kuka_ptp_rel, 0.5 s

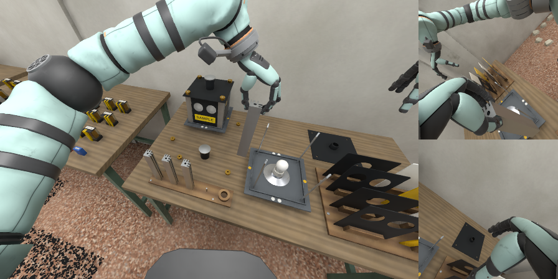R joints 90 105 -59 113 -131 106 -152, 442 -419 1207, 0 0 -100, 87 -50 0, 81, tips 13 -10 103, 18 89 104, 3 90 105. L joints 103 30 -57 80 143 -91 -3, 422 -96 1187, 0 0 -100, 26 96 0, 24, tips 12 -21 104, 19 -57 106, 3 -58 105. Torso joints 268. Base. Head 2 42. Camera 128 1 1394, 67 3 -74, 3 -100 0

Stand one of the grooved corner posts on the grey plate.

R: PTP_REL {A1 0.04, A2 -0.01, A3 0.02, A4 0.05, A5 -0.04, A6 0.08, A7 0.01}
L: PTP_REL {A1 4.17, A2 -7.54, A3 -1.00, A4 -7.40, A5 -2.00, A6 1.57, A7 1.92}
L: GRIP(8.9)
L: SET_thumb({thumb_x 1.1, thumb_y -0.4, thumb_z 0.8})
L: SET_middle({middle_x 0.4, middle_y 1.3, middle_z -0.2})
